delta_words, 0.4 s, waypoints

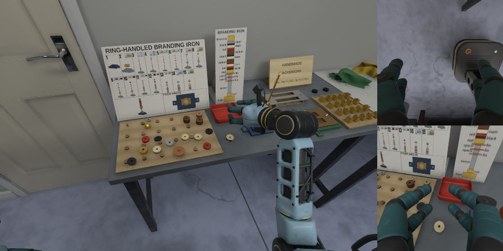R 163 379 457, -37 46 81, 91 -1 42, 25, tips 19 -21 131, 19 21 131, -19 21 131, -19 -21 131. L -402 514 38, 0 100 0, 98 0 21, 112, tips 19 66 131, 19 -66 131, -19 -66 131, -19 66 131. Base. Head -12 45. Camera 1302, 0 71 71, 100 0 0

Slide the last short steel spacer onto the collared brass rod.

R left 159 down 6 away 40 tipnear 2 cw 10 tipright 1 open 1i500500501m500500500r500500500 L right 0 tipaway 0 B500500500
